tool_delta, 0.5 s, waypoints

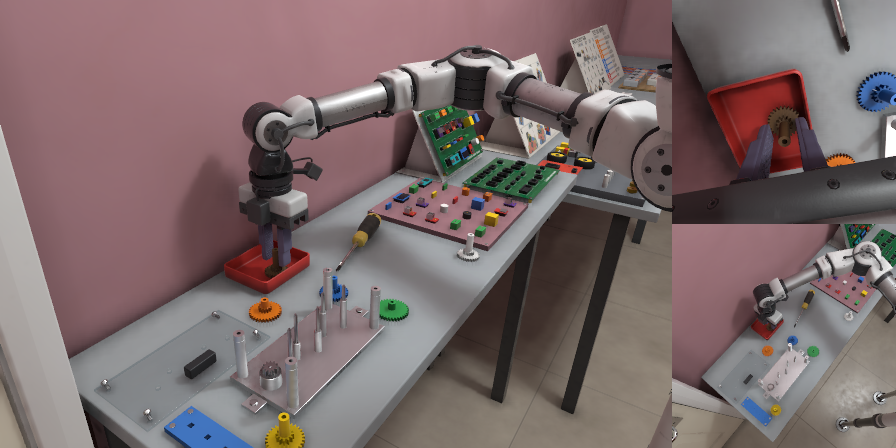R -100 436 760, 1 100 0, 81 -1 -58, 27. Base. Camera 1275, 0 44 90, 100 -1 0

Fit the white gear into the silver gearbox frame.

R500499473500500500505 B500500500
